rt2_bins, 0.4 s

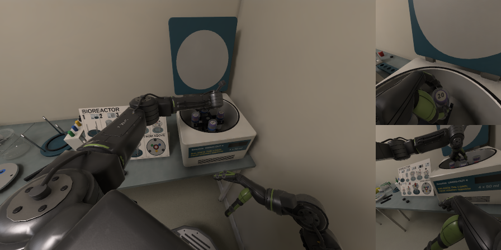R 284 14 957, -52 63 -57, 78 63 -2, 96, tips 15 -12 123, 21 106 124, 4 106 125, -13 107 122, -28 104 102. L 689 265 982, 55 -3 -83, -10 -100 -2, 38, tips 19 -19 124, 24 -72 125, 7 -71 124, -10 -43 56, -22 -42 51. Base. Head 30 44. Camera 94 41 1432, 63 36 -69, 50 -87 0

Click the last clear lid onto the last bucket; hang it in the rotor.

0 128 128 128 128 128 128 0 128 128 128 128 128 128 128 128 128 128 128 128 128 128 128 128 128 128 128 128 128 147 128 144 131 129 120 130 128 120 130 128 128 128 128 128 128 128 128 128 128 128
